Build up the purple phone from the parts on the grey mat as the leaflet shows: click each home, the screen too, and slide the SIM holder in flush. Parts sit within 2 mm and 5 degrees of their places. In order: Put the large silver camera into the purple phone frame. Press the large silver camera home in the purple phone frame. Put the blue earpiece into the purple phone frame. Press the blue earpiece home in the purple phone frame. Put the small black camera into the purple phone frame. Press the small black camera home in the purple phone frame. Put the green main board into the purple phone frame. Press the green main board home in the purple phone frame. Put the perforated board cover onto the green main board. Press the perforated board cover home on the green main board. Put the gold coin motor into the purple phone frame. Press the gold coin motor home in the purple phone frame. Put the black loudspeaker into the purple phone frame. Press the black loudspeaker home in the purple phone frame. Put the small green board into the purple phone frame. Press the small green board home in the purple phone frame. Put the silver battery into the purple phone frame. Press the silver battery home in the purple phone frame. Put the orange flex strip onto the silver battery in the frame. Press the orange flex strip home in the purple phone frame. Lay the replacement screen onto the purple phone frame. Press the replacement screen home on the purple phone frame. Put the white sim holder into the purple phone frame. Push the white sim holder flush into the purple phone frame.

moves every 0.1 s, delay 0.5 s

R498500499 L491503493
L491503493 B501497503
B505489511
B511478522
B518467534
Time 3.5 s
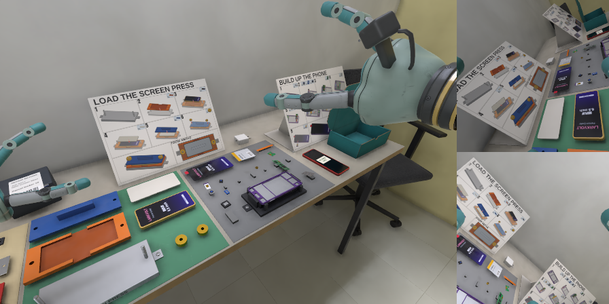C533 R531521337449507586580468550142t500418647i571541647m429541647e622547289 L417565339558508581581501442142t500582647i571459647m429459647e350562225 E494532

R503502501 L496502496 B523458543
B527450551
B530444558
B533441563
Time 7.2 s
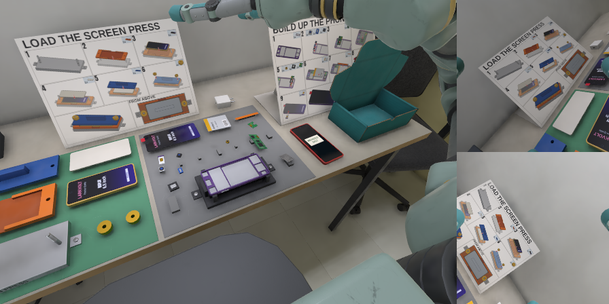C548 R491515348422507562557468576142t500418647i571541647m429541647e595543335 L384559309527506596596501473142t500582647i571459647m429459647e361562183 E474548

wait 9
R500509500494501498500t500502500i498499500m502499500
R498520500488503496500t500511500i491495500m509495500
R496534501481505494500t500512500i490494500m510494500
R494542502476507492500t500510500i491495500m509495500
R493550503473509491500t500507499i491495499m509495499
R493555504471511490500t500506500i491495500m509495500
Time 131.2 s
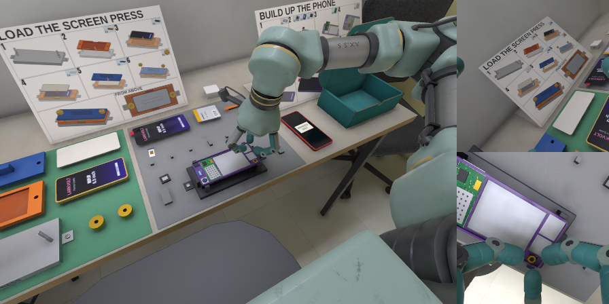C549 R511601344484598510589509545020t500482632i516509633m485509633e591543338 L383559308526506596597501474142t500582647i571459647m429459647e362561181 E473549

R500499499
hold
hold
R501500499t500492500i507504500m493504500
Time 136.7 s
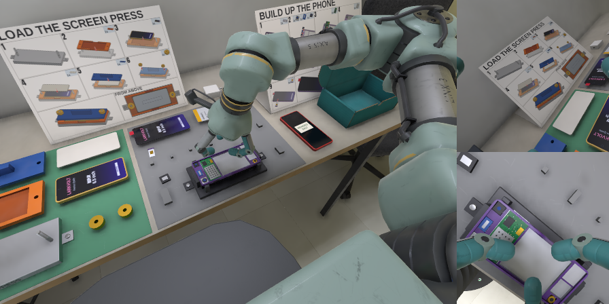C549 R489601340482598512576506565037t500473633i523513633m477513633e565539348 L383559308525506597597501474142t500582647i571459647m429459647e362561181 E473549

R469519490497489495500
R480516494498493497500m499501500
hold
R497504499500498500500
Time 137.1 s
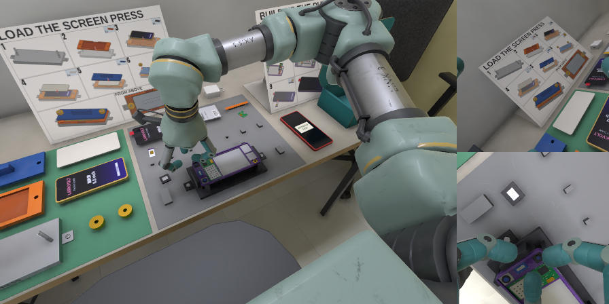C549 R470605334494600504558500581030t500475633i519511632m481511632e538538350 L383559308525506597597501474142t500582647i571459647m429459647e362561181 E473549

hold
hold
hold
R501494499498495503500t500496499i504503500m497502500
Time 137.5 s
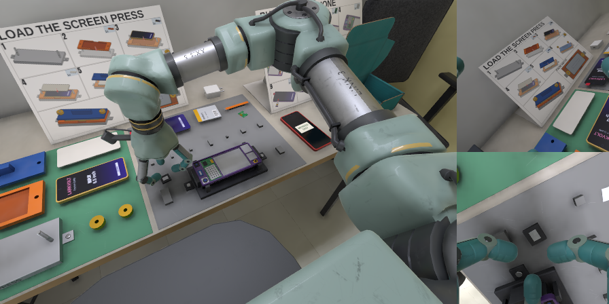C549 R460611331500600500548500588033t500475633i521512632m479512632e527540348 L383559307526506596597501474142t500582647i571459647m429459647e363561181 E473549

R500489499497490506500t500491502i511507506m490506506
R499486499495484510500t500487510i517510514m484509514
R498486499494480513500t500484514m486508513
R498489499494477515500
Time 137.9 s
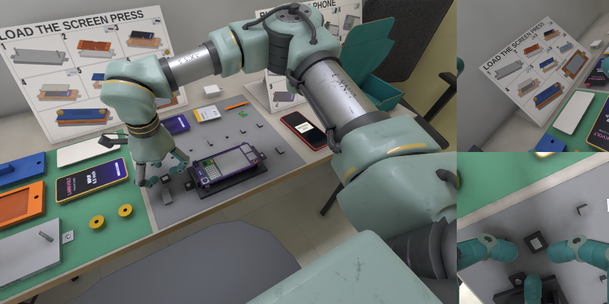C549 R459612331500600500547500588033t500475633i521512632m478513632e526540348 L383559307526506596597501474142t500582647i571459647m429459647e362561181 E473549

R498492499494476516500i503501502
R498494499496478516500
R498496500497481515500
R498499499498485512500
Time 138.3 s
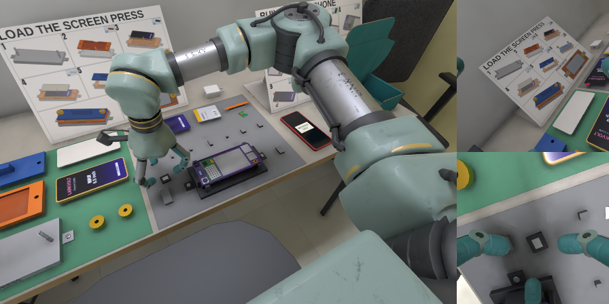C549 R458608331492600496533507594066t500461642i536521644m464521644e531541349 L383559308526506596597501474142t500582647i571459647m429459647e362561181 E473549

R499501499498488509500
R500502499499493506500
hold
hold
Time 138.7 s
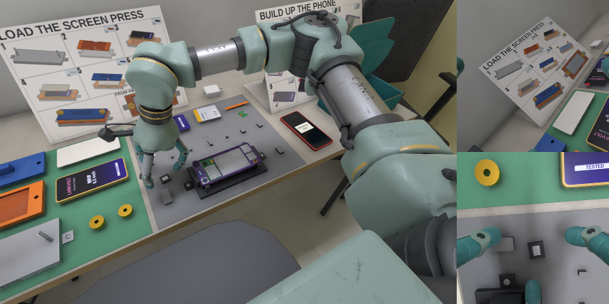C549 R457606330477596486507516599074t500455647i539522646m461523647e539545350 L383559308526506596597501474142t500582647i571459647m429459647e362561181 E473549

hold
R501504500500499500500
R500510500
R500514499
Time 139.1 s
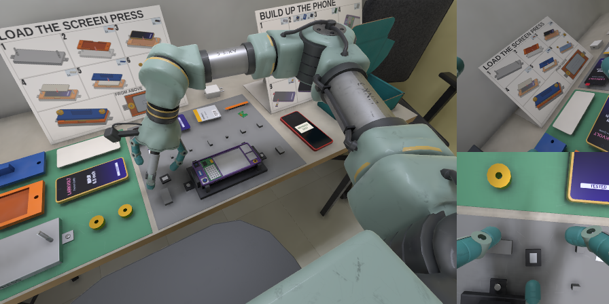C549 R456607330471594482495517598074t500455647i539522646m461523647e543548351 L383559308526506596597501474142t500582647i571459647m429459647e362561181 E473549

R499514498
R497510496
R494505495
R491501493
R490499493
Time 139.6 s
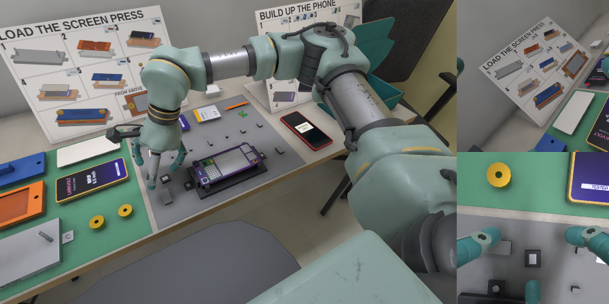C549 R456609330471594482494517598074t500455647i539522646m461523647e542550351 L383559308526506596597501474142t500582647i571459647m429459647e362561181 E473549

R489499492
R490499493
R490499492
R491499493
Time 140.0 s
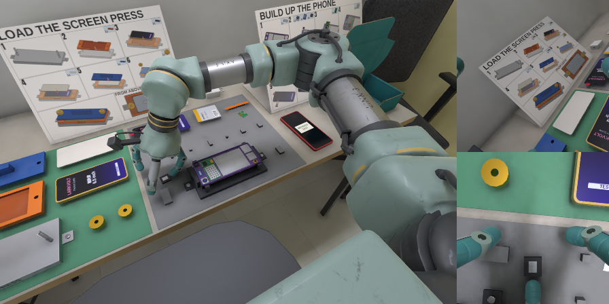C549 R454612329471594482494517598074t500455647i539522646m461523647e540551351 L383559308526506596597501474142t500582647i571459647m429459647e362561181 E473549

hold
hold
hold
R501499499
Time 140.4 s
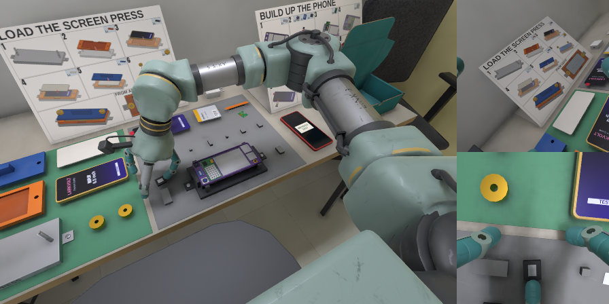C549 R450612327471594482494517598074t500455647i539522646m461523647e536552350 L383559308526506596597501474142t500582647i571459647m429459647e362561181 E473549

hold
hold
R503495501503500495500t500507493i492495490m507496491
R505491502506500490500t500511489i488494486m510494487
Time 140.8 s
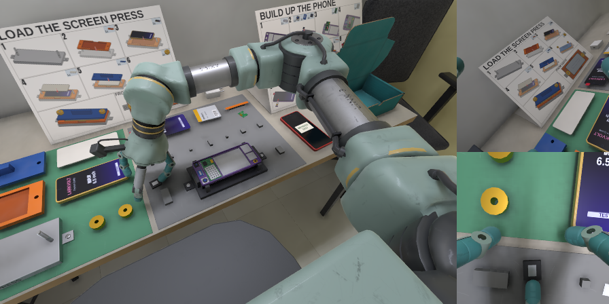C549 R448612326471594482494517598074t500455647i539522646m461523647e534552350 L383559308526506596597501474142t500582647i571459647m429459647e362561181 E473549

R507491504510500484500t500512487i489494488m510494487
R507495504512500481500t500510492i491495494m509494493
R507499504513500481500i497498498m504498497
R507501503511500484500t500504499i496497500m504498500
R506500502507500489500t500503499m503498500
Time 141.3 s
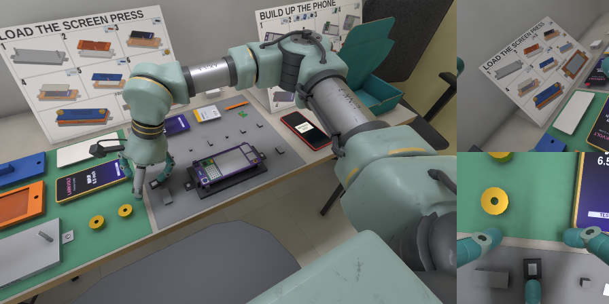C549 R449612326475595484495515599058t500462641i531518638m468518639e532549350 L383559307526506596597501474142t500582647i571459647m429459647e362561181 E473549

R504500501504500494500t500496502i496498498m504498498
Rt500506497i485492492m515491492
Rt500506497i494497497m505497497
Rt500512494i491495495m509495495
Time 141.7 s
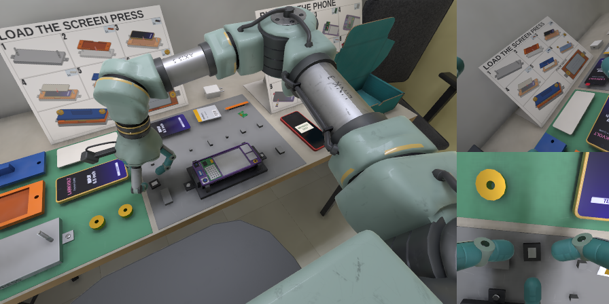C549 R451611328495600497496503600040t500472633i524514633m475514632e522540347 L383559308526506597597501474142t500582647i571459647m429459647e363561181 E473549

Rt500499501i508504504m493504504
Rm493504505
hold
hold
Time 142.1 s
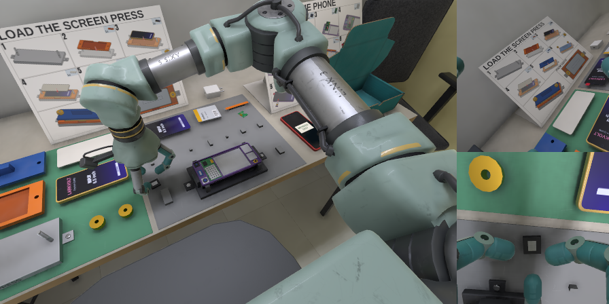C549 R452612328500600500496500600022t500476631i514508628m486508628e519538346 L383559308526506596597501474142t500582647i571459647m429459647e362561181 E473549

Ri501501501
hold
R502502500
R502508500500498500500
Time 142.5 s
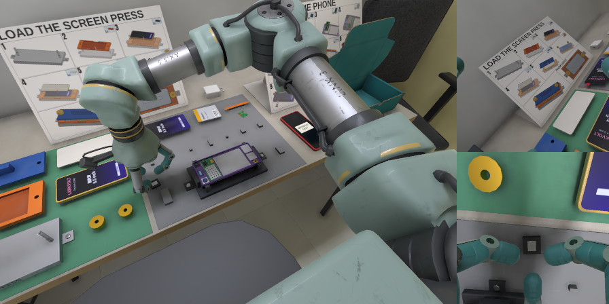C549 R452612328500600500496500600031t500476632i520511632m480512632e519538346 L383559308526506596597501474142t500582647i571459647m429459647e363561181 E473549

R502515500500497500500
R502519499
R502520499
R502516499
R501511499
R501506500
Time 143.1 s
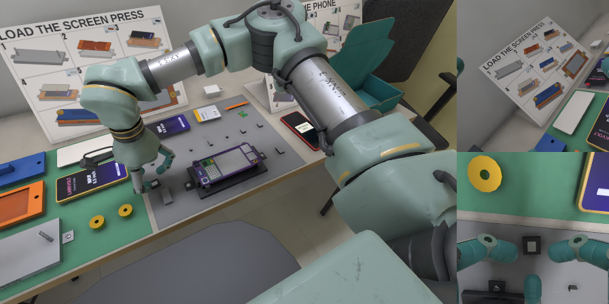C549 R452613328500600500495500600033t500475632i521512633m479512633e519539346 L383559308526506596597501474142t500582647i571459647m429459647e362561181 E473549

hold
hold
Rt500504500i497499500m503499500
Rt500505500i496498500m504498500
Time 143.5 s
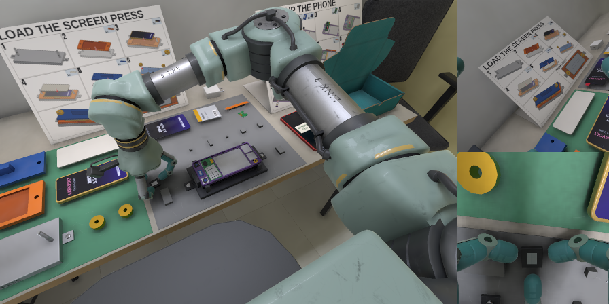C549 R453619328500600500494500600033t500475632i521512633m479512633e518543346 L383559308526506596597501474142t500582647i571459647m429459647e363561181 E473549

Rt500505500i496498500m504498500
Rt500503500i496498500m504498500
Rt500500501i496498500m504498500
Rt500499499i499499499m502499499
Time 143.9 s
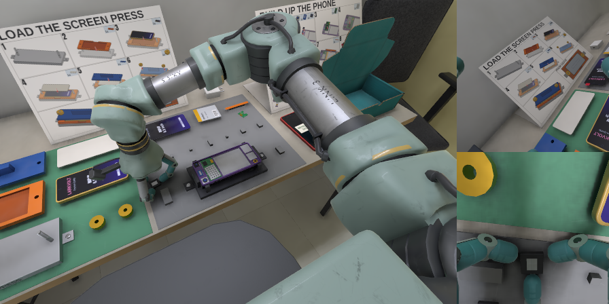C549 R452620328500600500494500600032t500476632i521512632m479512632e518543347 L383559308526506596597501474142t500582647i571459647m429459647e362561181 E473549

Rt500501498i497498497m504498497
Rt500502498
Rt500504499i496498498m504498498
Rm503498499
Ri496497499
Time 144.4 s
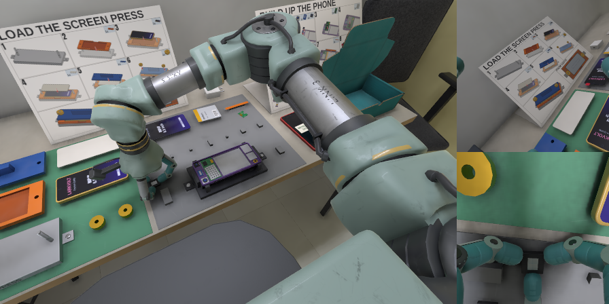C549 R452620328500600500494500600024t500480633i517510633m483510633e518543347 L383559308526506596597501474142t500582647i571459647m429459647e362561181 E473549

Rt500503499
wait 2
R504493500
R507485501
R516477504500501500500i497497498m502498499
R526474506500504501500
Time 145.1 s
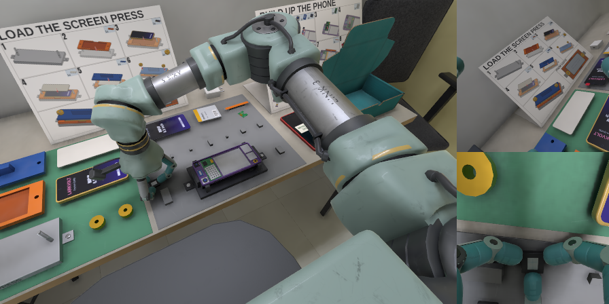C549 R452620328500600500494500600023t500480632i517510632m484509632e518543347 L383559308526506596597501474142t500582647i571459647m429459647e362561181 E473549

R538475509500514500500
R545478511500524500500
R547483513500532500500
R545487512499536500500
R543491511499538500500
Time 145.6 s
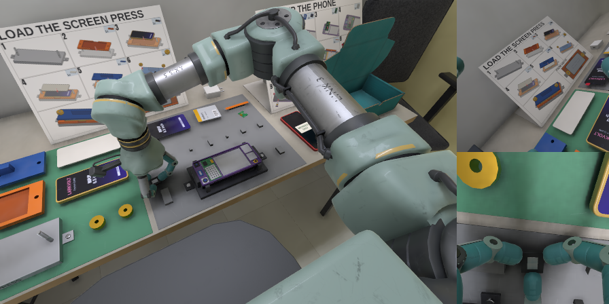C549 R455616329500600500494500600023t500480633i517510633m483509632e523539347 L383559308526506596597501474142t500582647i571459647m429459647e363561181 E473549

R541492510499539500500
R539494511500539499500t500503498i497496498
R538495511500539499500
R538496510500538499500
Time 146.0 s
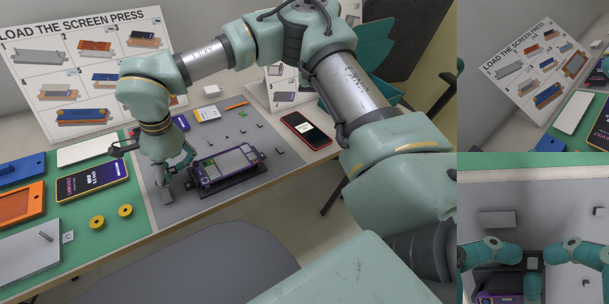C549 R468610333500600500520500598023t500480633i517510632m483509632e538536349 L383559308526506596597501474142t500582647i571459647m429459647e362561181 E473549

R538496509500538500500
R538497509500538500500t500503498i498497498m501499499
R538498510500538500500
R538499510500538499500
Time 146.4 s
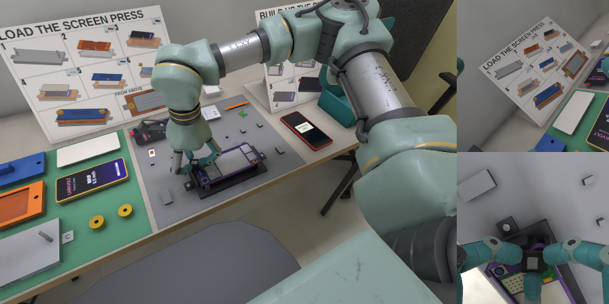C549 R481607336500600500559501581023t500480633i517510632m483509632e551537350 L383559308526506596597501474142t500582647i571459647m429459647e362561181 E473549

R538499510500537499500
R538500510500534500500
R536501509500529500500
R533502508500521500500
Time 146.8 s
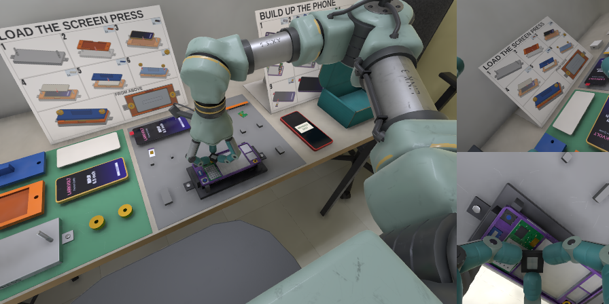C549 R493606339499600500588501548023t500480633i517509632m483509632e564539348 L383559308526506596597501474142t500582647i571459647m429459647e362561181 E473549

R528503507500513500500
R519503505
hold
hold
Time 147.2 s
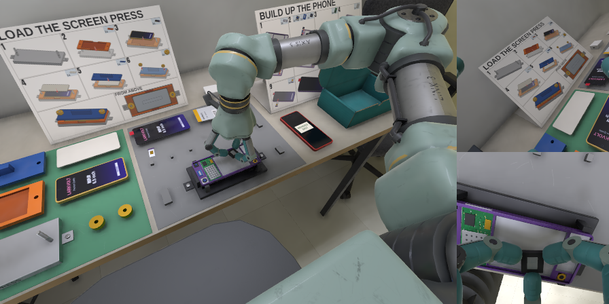C549 R505607343500600500600500510024t500480633i517509632m483509632e577542345 L383559308526506596597501474142t500582647i571459647m429459647e362561181 E473549

hold
hold
hold
R501500499501499500500
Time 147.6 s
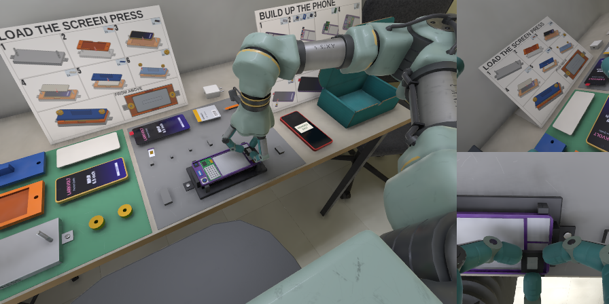C549 R513608345499600499600500494024t500480633i517509632m483509632e584543342 L383559308526506596597501474142t500582647i571459647m429459647e362561181 E473549

R501501499501498499500
R500503499
R500505498
R500506499500499500500
hold
R501502499
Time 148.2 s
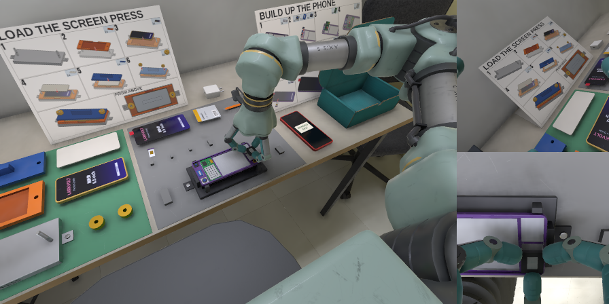C549 R514608345500600500600500495024t500480633i517509632m483509632e584543342 L383559308526506596597501474142t500582647i571459647m429459647e362561181 E473549

hold
hold
hold
Ri498498499m500499500
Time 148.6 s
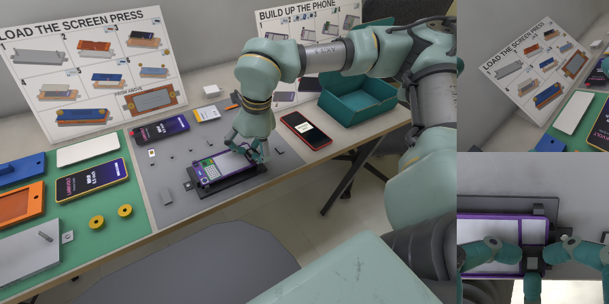C549 R514610345501600500600499496024t500480633i517509632m483509632e583544342 L383559308526506596597501474142t500582647i571459647m429459647e362561181 E473549

Rt500501500i499499500
Rt500499500i501500500m499500500
Rt500497500i502501500m498501500
Rt500495500i504502500m496503500
Ri504503500
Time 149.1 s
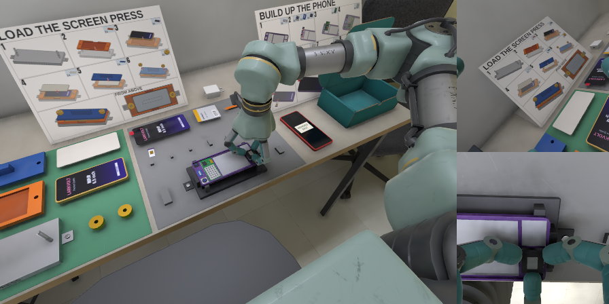C549 R514610345500600500600500497024t500480633i517509632m483509632e583544342 L383559308526506596597501474142t500582647i571459647m429459647e362561181 E473549

hold
Rm498502500
R501498500
R500493500
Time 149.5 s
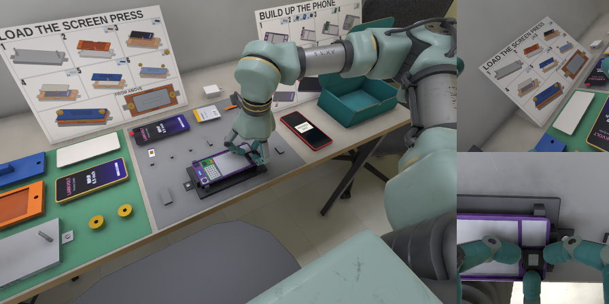C549 R514610345500600500600500497028t500477633i519510632m481510632e583544342 L383559308526506596597501474142t500582647i571459647m429459647e362561181 E473549

R500487502
R498481505503500502500
R496477508506500504500
R495478510511500506500
R495481510514500508500
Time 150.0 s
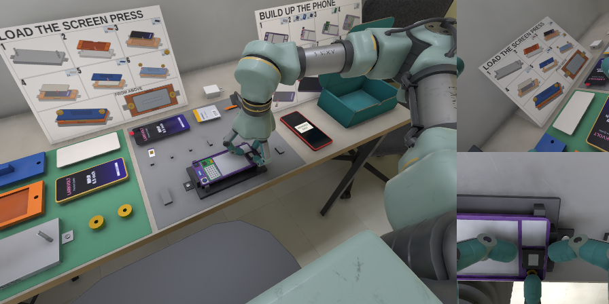C549 R514610345500600500600500497035t500475633i522512632m478512632e583544342 L383559308526506596597501474142t500582647i571459647m429459647e362561181 E473549

R495486510516500509500
R496490509516500509500
R496494507515500508500
R497497506513500507500
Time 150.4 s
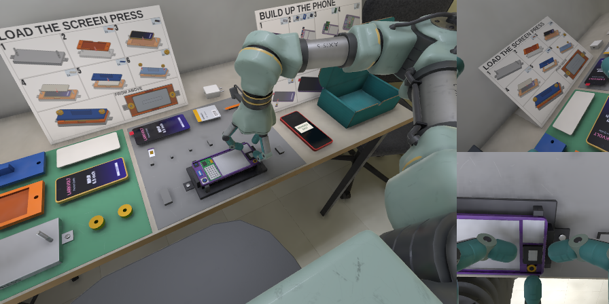C549 R513605347498600504600502497035t500475633i522512632m478513632e584541341 L383559308526506596597501474142t500582647i571459647m429459647e362561181 E473549

R498499503509500505500
hold
hold
hold
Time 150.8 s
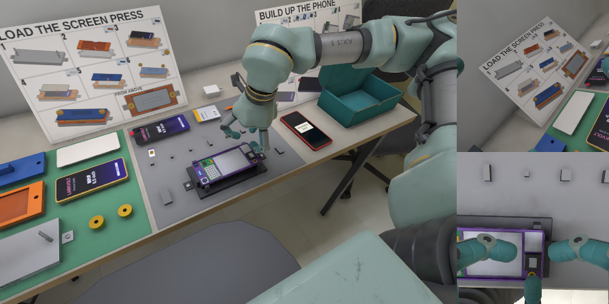C549 R510600351489597521599512498035t500475633i522512632m478513632e588541340 L383559308526506596597501474142t500582647i571459647m429459647e362561181 E473549

hold
R501500500t500493501i507504502m493504502
R501501500t500490506i514509512m486508512
R501502500t500482514i516509514m485509514
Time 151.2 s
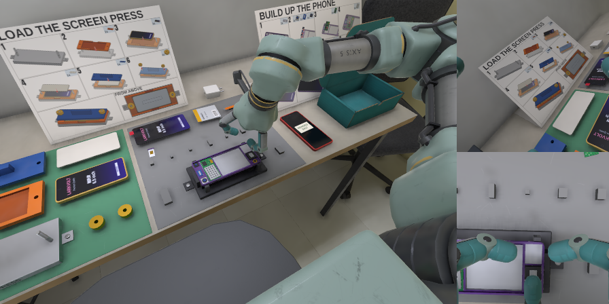C549 R509600352484594530599517499035t500475633i522512632m478513632e589542339 L383559308526506596597501474142t500582647i571459647m429459647e362561181 E473549

R501502499t500486512i511507510m489506510
R501501499m495503504
hold
hold
hold
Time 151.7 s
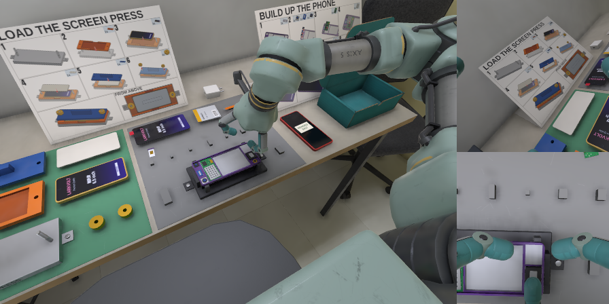C549 R509601352484594530599517499055t500467637i531518640m469518640e589542339 L383559308526506596597501474142t500582647i571459647m429459647e362561181 E473549

hold
hold
R500501500
R500503500
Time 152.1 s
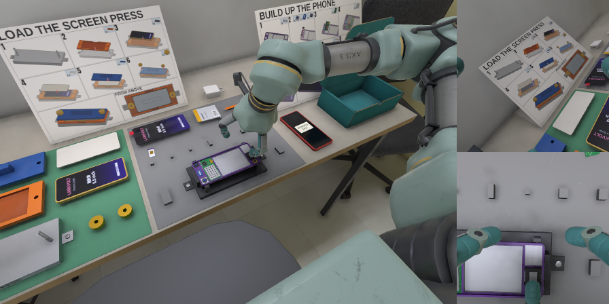C549 R510601352484594530599517499074t500455647i539523646m461523646e589542339 L383559308526506596597501474142t500582647i571459647m429459647e362561181 E473549

R500504500
R501505500
R501505500
R501505500
R501505499
R501506499
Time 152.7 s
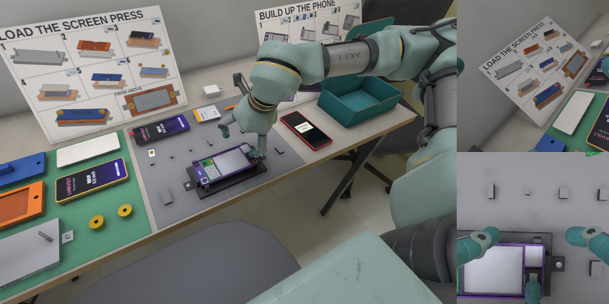C549 R509602353484594530599517499075t500455647i539523646m461523646e589543339 L383559308526506596597501474142t500582647i571459647m429459647e362561181 E473549

R501507500
R500508501
Rm497501502
Rm496502503
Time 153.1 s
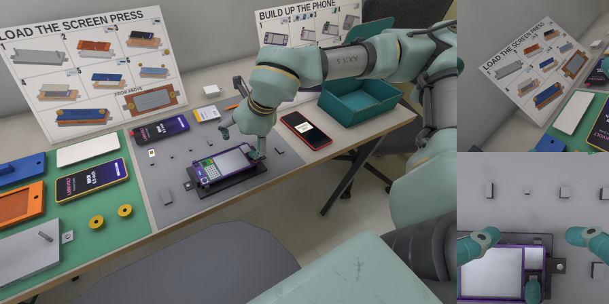C549 R509604353484594530599517499074t500455647i539523646m462522646e589544340 L383559308526506596597501474142t500582647i571459647m429459647e362561181 E473549

R501505501m495502503
Rm494502503
Rm493503503
Rm493503504
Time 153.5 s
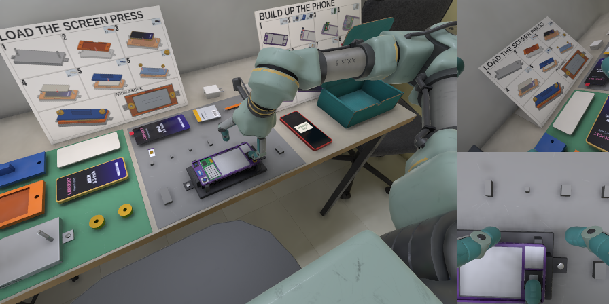C549 R509605353484594530599517499072t500455647i539523646m464521645e588544340 L383559308526506596597501474142t500582647i571459647m429459647e362562181 E473549

R501500503m492503504
R500491506m491504504
R499487517501498501500m491504503
R496488533501496501500
R495492548501494501500m498501500
R493498559501493500500m504499498
R492502564501492500500m505498498
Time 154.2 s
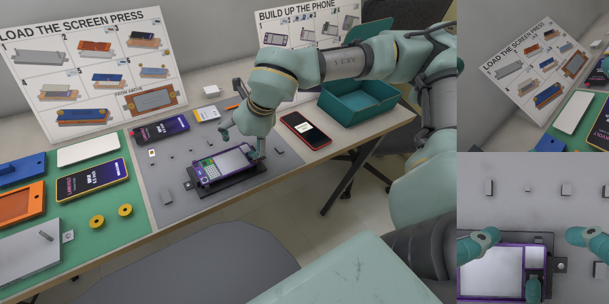C549 R509604353485594529599516499073t500455647i539523646m463521647e588544340 L383559308526506597597501474142t500582647i571459647m429459647e362562182 E473549

R492505567501492500500
R492506566501492501500m502499499
R493508565501492501500
R493508561501492501500
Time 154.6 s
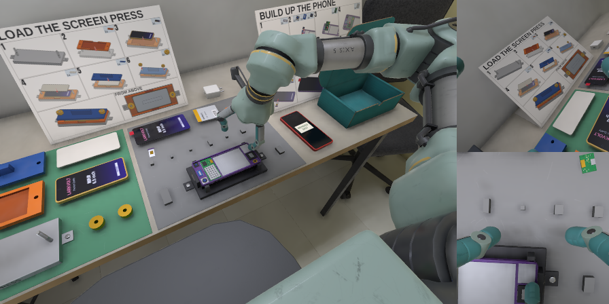C549 R508601363483594529599517503078t500455647i539523646m456525649e588543340 L383559308526506596597501474142t500582647i571459647m429459647e362561181 E473549

R494508554501493500500
R495507545501494500500
R496507534501496500500
R497506523
